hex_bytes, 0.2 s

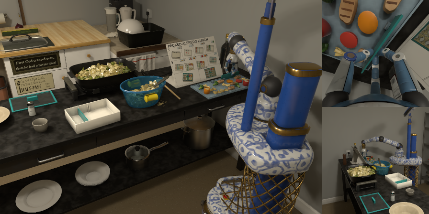R 523 810 1932, 0 100 -1, -51 1 86, 10, tips 0 -14 147, 11 6 147, -11 6 147. Base. Camera 1690, 1 50 87, 100 -2 0

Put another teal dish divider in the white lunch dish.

800800800800800800FFF80082E7F77DB7F17F682E7EF7F8800800800
